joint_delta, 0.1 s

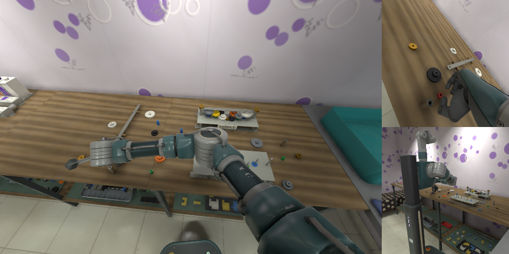R joints 67 -11 -92 80 31 -77 76, 471 287 26, 0 0 -100, 94 34 0, 11, tips 17 29 106, 17 65 108, 6 43 74, -10 40 66, -21 39 60. Torso joints 672. Base. Camera 132 -6 592, 67 -5 -74, -7 -100 0

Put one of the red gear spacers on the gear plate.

R493500495494493507501500t501499500i500501499m500500500r500500500l500500500
